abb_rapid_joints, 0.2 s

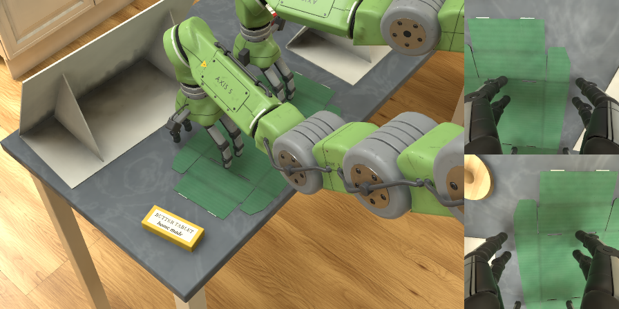R joints -11 42 20 25 145 110 -30, 641 -89 31, -6 0 -100, -99 -8 6, 110, tips 18 -63 147, 18 63 147, -18 63 147, -18 -63 147. L joints -10 46 -6 56 44 -124 -121, 625 95 30, -7 0 -100, 99 8 -6, 110, tips 18 63 147, 18 -63 147, -18 -63 147, -18 63 147. Torso joints 791. Base. Camera 32 656 1008, 43 -46 -78, -75 -66 -3
T_ROB_R: MoveAbsJ [-10.8,42.3,19.6,25.4,144.7,110.4,-29.7], vmax, fine, tool0;
T_ROB_R: g_MoveTo 109.6;
T_ROB_R: Set_thumb [18.4,-62.9,146.6];
T_ROB_R: Set_index [18.4,62.7,146.8];
T_ROB_R: Set_middle [-18.4,62.5,146.8];
T_ROB_R: Set_ring [-18.4,-62.7,146.8];
T_ROB_L: MoveAbsJ [-10.4,46.3,-6.0,56.2,44.0,-124.2,-121.3], vmax, fine, tool0;
T_ROB_L: g_MoveTo 109.6;
T_ROB_L: Set_thumb [18.4,62.8,146.9];
T_ROB_L: Set_index [18.4,-62.9,146.5];
T_ROB_L: Set_middle [-18.4,-62.9,146.5];
T_ROB_L: Set_ring [-18.4,62.8,146.5];
Set_torso [790.9];
Set_base [0.0,0.0,0.0];

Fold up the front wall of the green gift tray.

T_ROB_R: MoveAbsJ [-10.9,44.6,15.9,24.4,146.1,107.1,-28.0], vmax, fine, tool0;
T_ROB_R: g_MoveTo 109.5;
T_ROB_R: Set_index [18.4,63.5,146.1];
T_ROB_R: Set_middle [-18.4,63.5,146.1];
T_ROB_R: Set_ring [-18.4,-63.4,146.1];
T_ROB_L: MoveAbsJ [-10.5,46.3,-6.8,55.1,42.0,-120.7,-122.9], vmax, fine, tool0;
T_ROB_L: Set_index [18.4,-62.6,147.0];
T_ROB_L: Set_middle [-18.4,-62.6,147.0];
T_ROB_L: Set_ring [-18.4,62.6,147.0];
Set_base [-0.1,0.1,0.0];
